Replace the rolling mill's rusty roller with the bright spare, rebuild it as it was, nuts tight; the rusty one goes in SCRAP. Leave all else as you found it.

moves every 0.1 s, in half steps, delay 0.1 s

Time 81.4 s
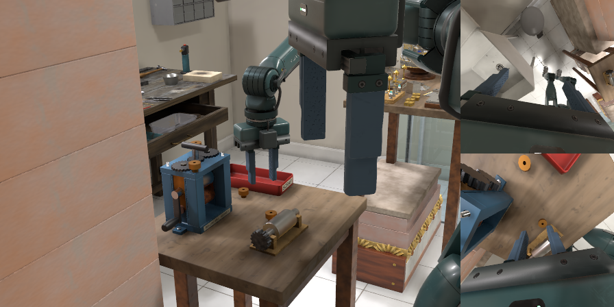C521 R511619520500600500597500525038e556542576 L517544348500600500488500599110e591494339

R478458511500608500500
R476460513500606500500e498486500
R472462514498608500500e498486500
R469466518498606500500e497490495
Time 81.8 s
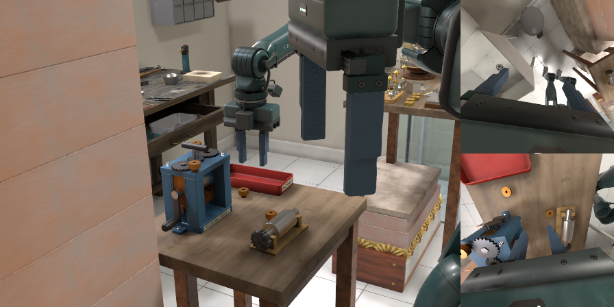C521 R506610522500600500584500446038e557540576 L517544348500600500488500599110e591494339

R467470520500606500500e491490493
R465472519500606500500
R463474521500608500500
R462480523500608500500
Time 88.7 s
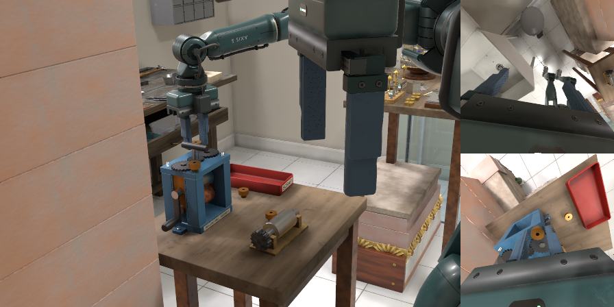C521 R475606539500600500576500565033e545541567 L517544348500600500488500599110e591494339

R500500500500606500500
R500500500500608500500
R500500500500606500500
R500500500500606500500
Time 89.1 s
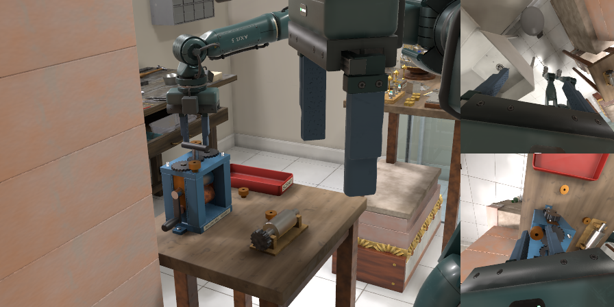C521 R475606539500600500597500477033e545541567 L517544348500600500488500599110e591494339

R500500500500606500500
R500500500500608500500e498494500
R500500500500608500500
R498500500500606500500
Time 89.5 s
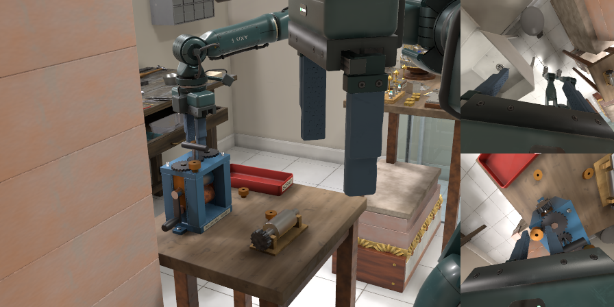C521 R475606539500600500550500413033e545540567 L517544348500600500488500599110e591494339

R500502500500606500500
R500500500500608500500
R500500500500608500500
R500500500500608500500e500494502
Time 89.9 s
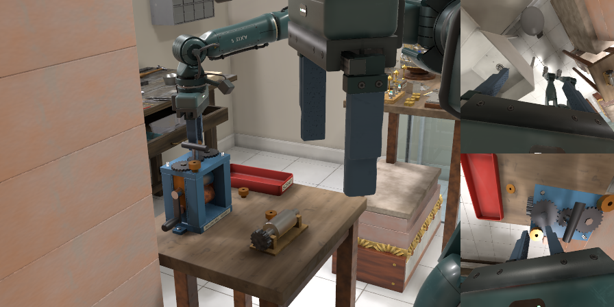C521 R475606539500600500471500404033e544541567 L517544348500600500488500599110e591494339

R500500500500606500500
R500498500500606500500
R500500500500606500500
R500500500500606500500
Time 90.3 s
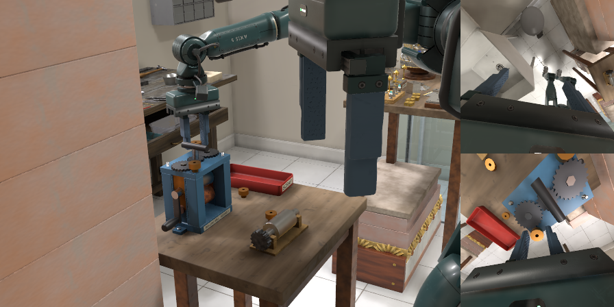C521 R475606539500600500415500448033e544540566 L517544348500600500488500599110e591494339

R500500500500606500500e500496502
R500500500500608500500
R500500500500608500500
R500500500498600500500
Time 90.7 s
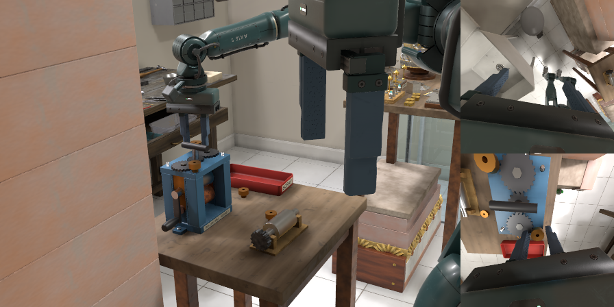C521 R475606539500600500407500536033e544540566 L517544348500600500488500599110e591494339

R500500500500560500500
R500500500500520500500
R500500500
hold
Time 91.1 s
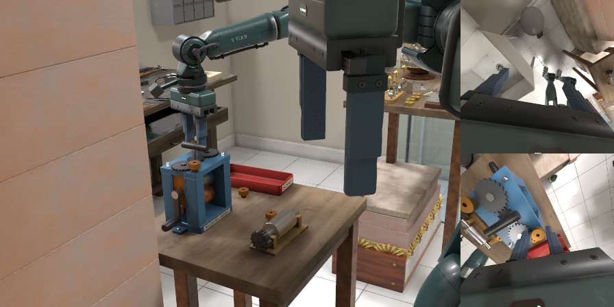C521 R475606539500600500434500575033e544540566 L517544348500600500488500599110e591494339

R500500500500500500467
hold
R500500500
hold
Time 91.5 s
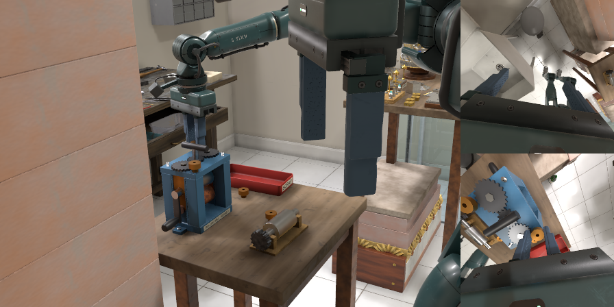C521 R475606539500600500435500576025e544540567 L517544348500600500488500599110e591494339

R502500498500492500500
R502500498500454500500
R502500498500412500500e500494500 Le500500502
R500500498500396500500
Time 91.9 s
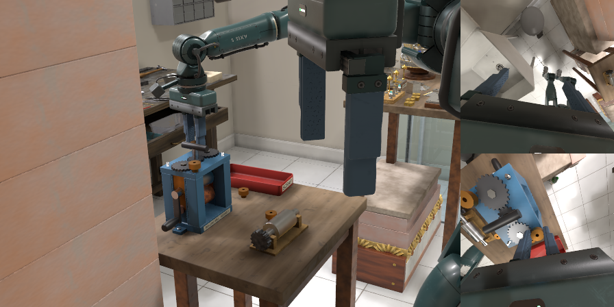C521 R475606539500600500424500565024e545540567 L517544348500600500488500599110e591494339

R500500500500392500500
R500500500500392500500
R500500500500392500500
R500500500500392500500
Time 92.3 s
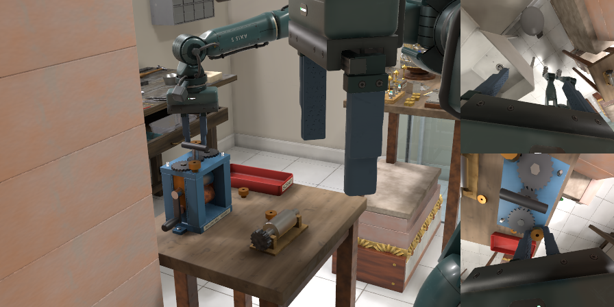C521 R475606539500600500400500490024e544540567 L517544348500600500488500599110e591494339

R500500500500392502500
R500500500500392502500
R498500500500394502500e498496500
R498500498500394502500 Le499506496
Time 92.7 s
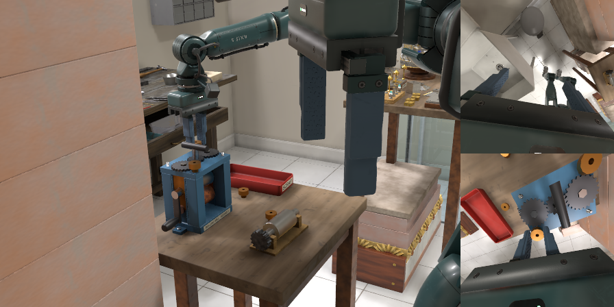C521 R475606539500600500432500426024e545541567 L517544348500600500488500599110e591494339

R498500498500392502500
R498500498500394502500
R498500498500392502500
R498500498500392502500e498496500
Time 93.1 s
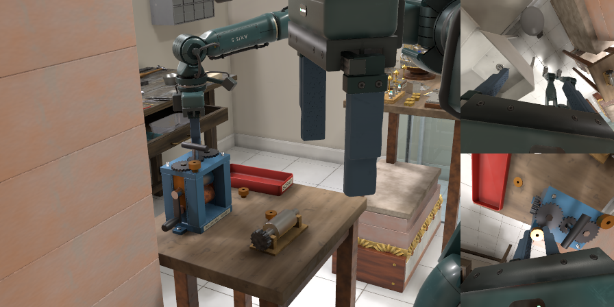C521 R475606539500600500517500401024e545541567 L517544348500600500488500599110e591494339

R498500498500392500500
R498500498500392500500
R499500496500392500500
R499500496500392500500
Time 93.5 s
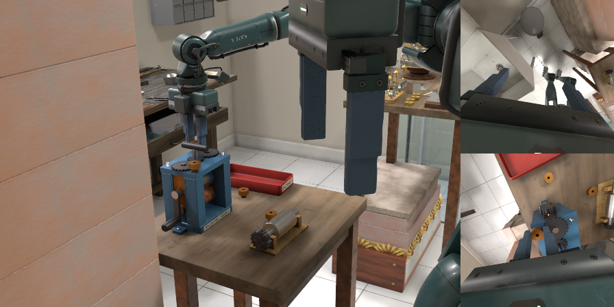C521 R475606539500600500584500446024e545540567 L517544348500600500488500599110e591494339

R501500496500392500500
R501500496500394500500
R501500496500392500500
R501500496500390500500e502494502
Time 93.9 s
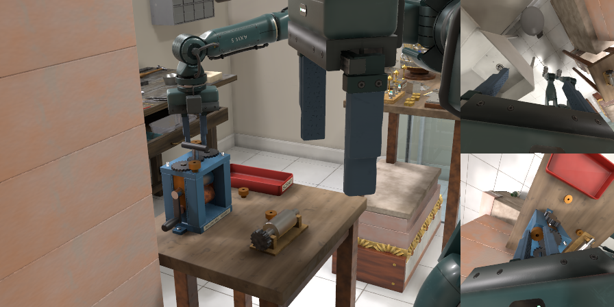C521 R475606539500600500597500524024e545541567 L517544348500600500488500599110e591494339

R501500496500392500500
R501500496500394500500
R501500496500394500500
R503500496500392500500
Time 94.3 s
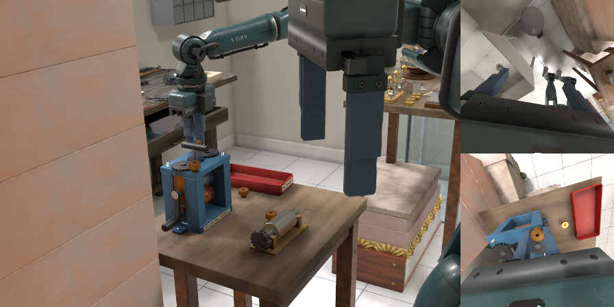C521 R475606539500600500548500588024e545541567 L517544348500600500488500599110e591494339

R502500498500400500500
R502500498500438500500
hold
hold
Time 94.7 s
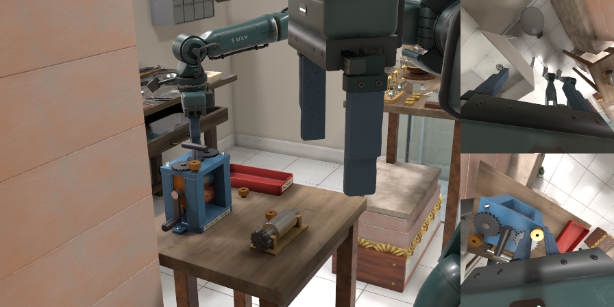C521 R475606539500600500482500598024e545541567 L517544348500600500488500599110e591494339

R502500498500500500500
R502500498500500500510
R502500498500500500509
hold
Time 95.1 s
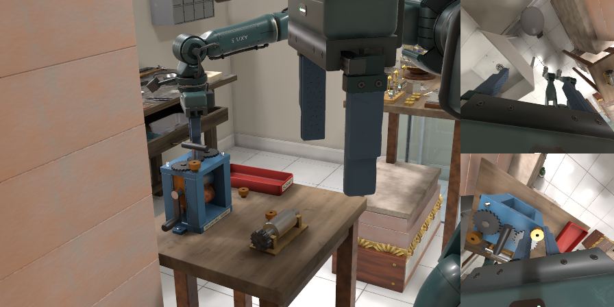C521 R475606539500600500481500598030e545541567 L517544348500600500488500599110e591494339

hold
R500500500500508500500
R500500500500546500500
R500500500500586500500e498492500
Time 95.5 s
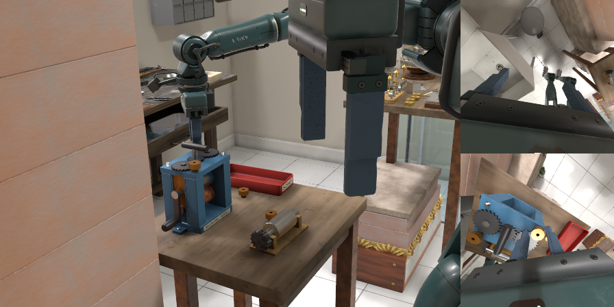C521 R475606539500600500482500598033e545541567 L517544348500600500488500599110e591494339

R500500500498604500500
R500500500498608500500
R500502500500608500500
R500500500500606500500
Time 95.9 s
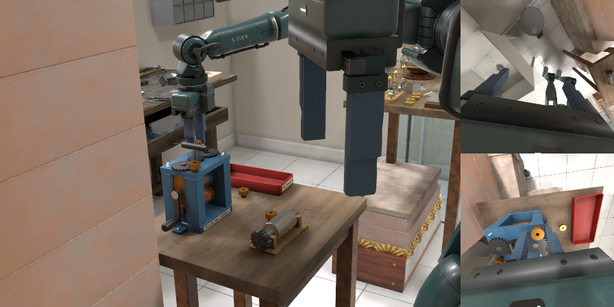C521 R475606539500600500553500585033e545541567 L517544348500600500488500599110e591494339

R500500500498606500500
R500500500498606500500
R500500500500608500500
R500500500500608500500e496494499
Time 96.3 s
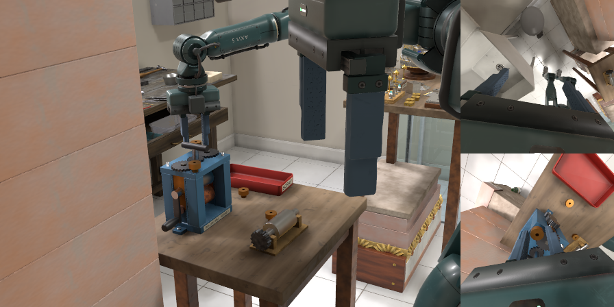C521 R475606539500600500598500519033e545541567 L517544348500600500488500599110e591494339

R500500500500608500500
R500500500500606500500
R500500500500606500500
R500500500500608500500
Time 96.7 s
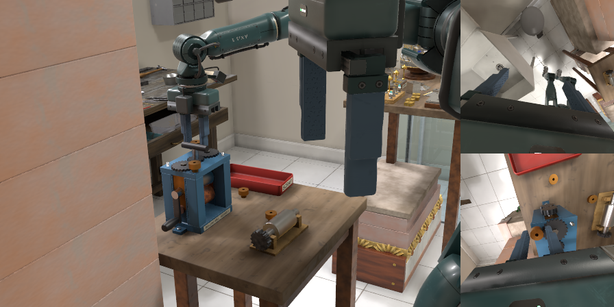C521 R475606539500600500580500441033e545541567 L517544347500600500488500599110e591494339

R500500500498608500500
R500500500498606500500e498494500
R500500500500606500500
R498500500500608500500
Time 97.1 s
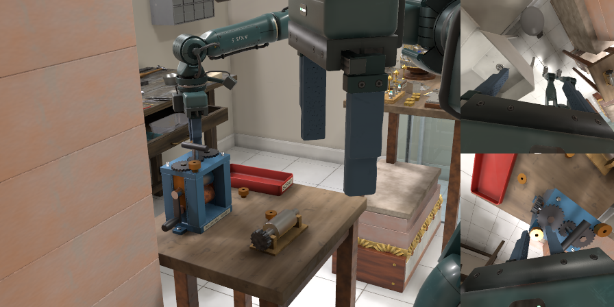C521 R475606539500600500511500401033e545540567 L517544348500600500488500599110e591494339

R500502500500606500500
R500500500500608500500
R500498500500608500500
R500500500500608500500e498494500
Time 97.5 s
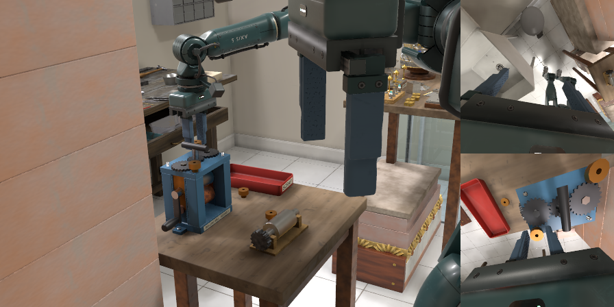C521 R475606539500600500435500424033e545540567 L517544348500600500488500599110e591494339

R500500500500606500500
R500500500498606500500
R500500500498606500500
R500500500500606500500
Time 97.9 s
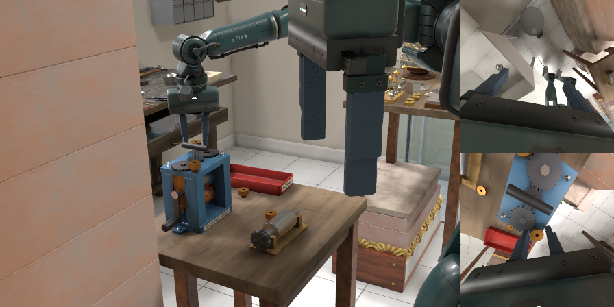C521 R475606539500600500400500497033e545540567 L517544348500600500488500599110e591494339

R500500500500606498500
R500500500500600500500e498494498 Le500500502
R500500500500564500500
hold
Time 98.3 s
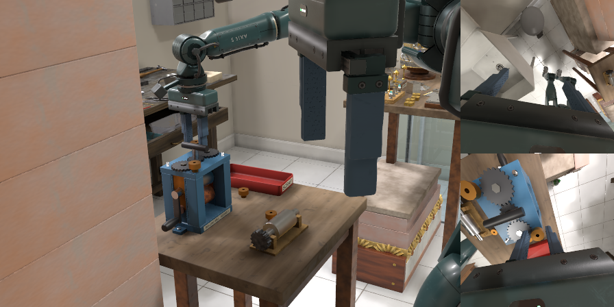C521 R475606539500600500428500569033e544539566 L517544348500600500488500599110e591494339

hold
hold
R500500500500500500467
hold
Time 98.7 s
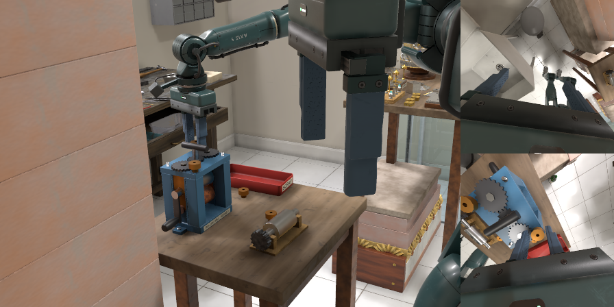C521 R475606539500600500434500575033e544539566 L517544348500600500488500599110e591494339

hold
hold
R502500498500474500500
R502500498500432500500
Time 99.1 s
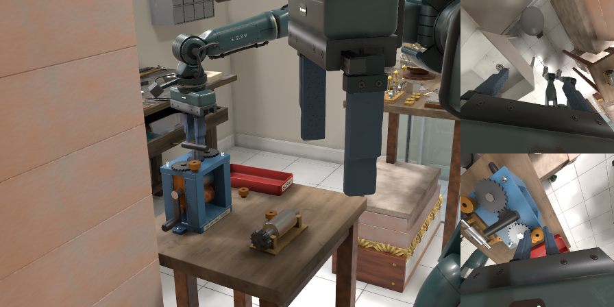C521 R475606539500600500432500574024e544539566 L517544348500600500488500599110e591494339

R502500498500402500500
R500500500500392500500
R500500500500392500500
R500500500500392500500
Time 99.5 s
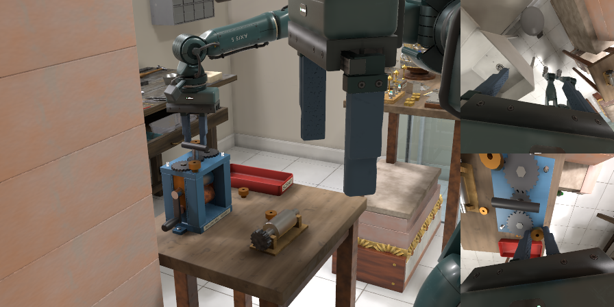C521 R475606539500600500401500511024e545540567 L517544348500600500488500599110e591494339

R500500500500392500500e498496500
R500500500500392500500
R500500500500392500500
R500500500502392500500
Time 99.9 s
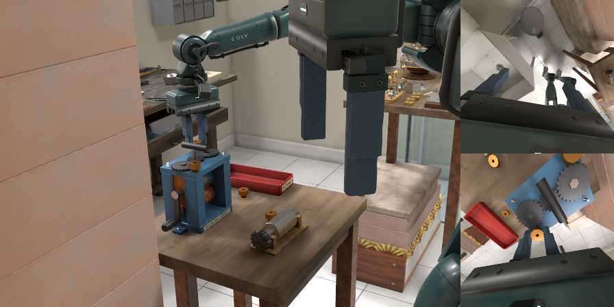C521 R475606539500600500425500434024e545540567 L517544348500600500488500599110e591494339

R498500500502394500500
R498500500500394500500
R498500498500392500500
R498500498500392500500e498496500
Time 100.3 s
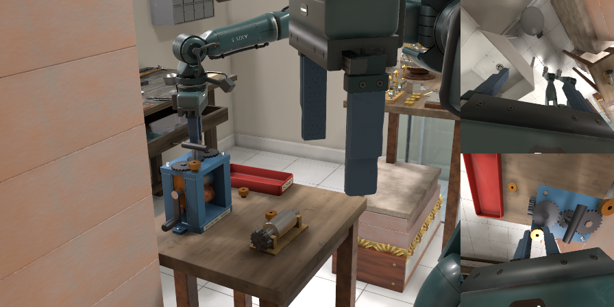C521 R475606539500600500497500400024e545541567 L517544348500600500488500599110e591494339

R498500498500394500500
R498500498500392502500
R498500498500392502500
R498500498500392500500
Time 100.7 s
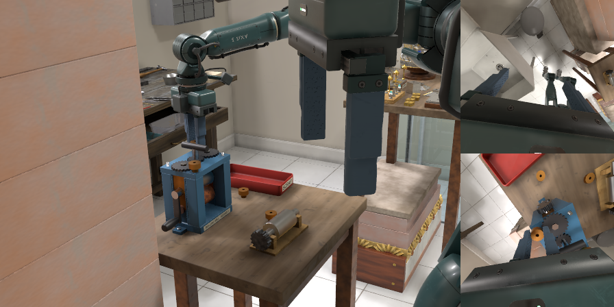C521 R475606539500600500571500430024e545540567 L517544348500600500488500599110e591494339

R499500496500392500500
R499500496500392502500
R501500496500392500500e498496500
R501500496500392500500
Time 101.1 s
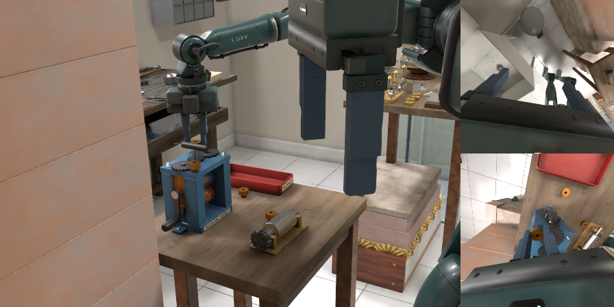C521 R475606539500600500600500504024e545541567 L517544348500600500488500599110e591494339

R501500496500390500500
R501500496500392500500
R501500496500392500500
R501500496500392500500
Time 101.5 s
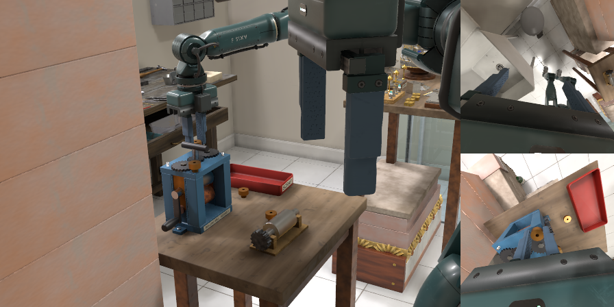C521 R475606539500600500565500576024e545541567 L517544348500600500488500599110e591494339

R503500496500392500500e502494502
R503500496500392500500
R502500498500418500500
R502500498500460500500
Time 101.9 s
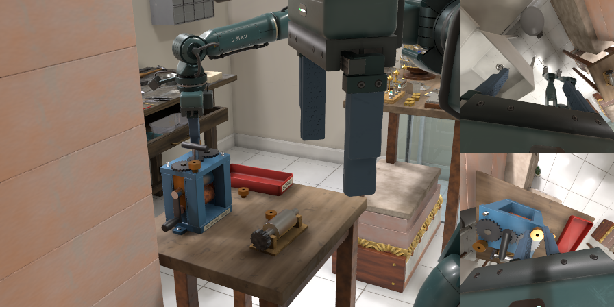C521 R475606539500600500491500600024e545541567 L517544348500600500488500599110e591494339

hold
hold
R502500498500500500510
R502500498500500500509
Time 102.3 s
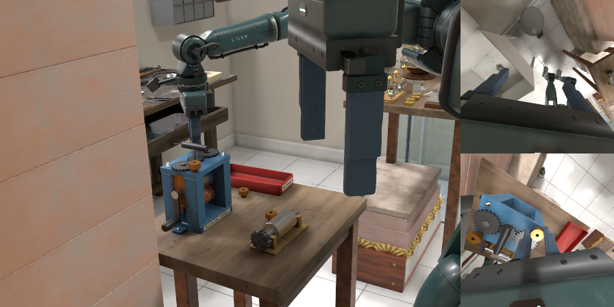C521 R475606539500600500481500598025e545541567 L517544348500600500488500599110e591494339

hold
hold
R500500500500508500500
R500500500500546500500
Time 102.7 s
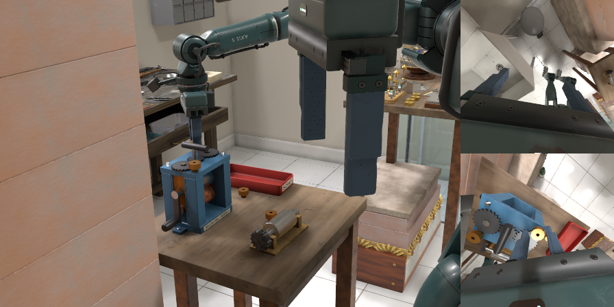C521 R475606539500600500481500598033e545541567 L517544348500600500488500599110e591494339

R500500500498588500500
R500500500498606500500
R500500500500606500500
R500500500500606500500e496492499
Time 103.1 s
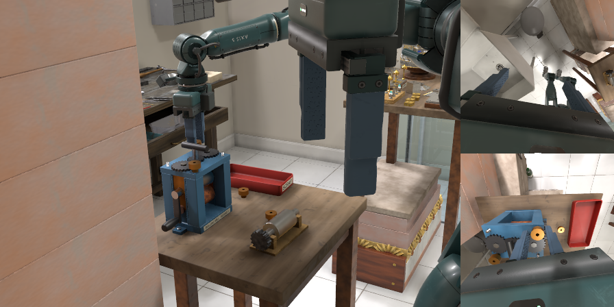C521 R475606539500600500545500589033e545541567 L517544348500600500488500599110e591494339

R500500500500606500500
R500500500500606500500
R500500500498608500500
R500500500498606500500
